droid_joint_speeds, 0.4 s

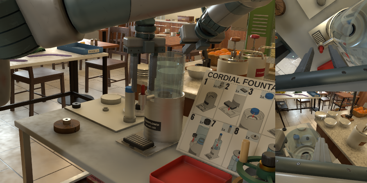R joints -66 129 56 103 135 -14 -37, 725 -159 1130, 50 72 -48, 82 -57 1, 0. L joints 91 3 -88 88 -89 92 -30, 565 -107 1013, 0 0 -100, 91 -42 0, 51. Torso joints 735. Base. Camera -161 -775 1290, 69 66 -28, 70 -72 3

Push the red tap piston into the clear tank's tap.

[0.18, -0.19, 0.04, 0.04, 0.01, -0.25, 0.01, 1.00, 0.11, 0.14, 0.08, 0.17, 0.12, 0.09, 0.18, 0.61, 0.000, 0.000, 0.000, 0.000]
